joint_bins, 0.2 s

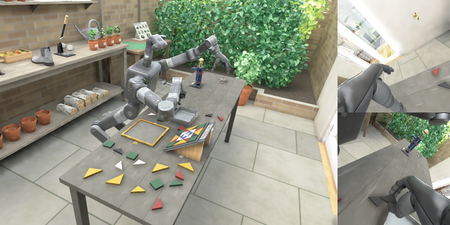R joints 91 38 -73 134 87 -67 11, 314 -10 74, 0 0 -100, 9 100 0, 22, tips 16 27 124, 24 64 126, 6 63 126, -10 43 56, -22 41 51. L joints 121 31 -71 81 75 -98 47, 584 157 313, 0 0 -100, -100 0 0, 96, tips 15 12 123, 23 -106 124, 6 -106 125, -10 -40 66, -22 -39 60. Torso joints 182. Base. Camera 597 -1523 823, -19 85 -48, 96 26 7

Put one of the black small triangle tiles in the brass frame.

128 128 128 128 128 128 128 18 128 128 128 128 128 128 128 128 128 128 128 128 128 128 128 128 128 128 128 128 128 128 255 128 128 128 128 128 128 128 128 128 128 128 128 128 128 128 128 127 119 108
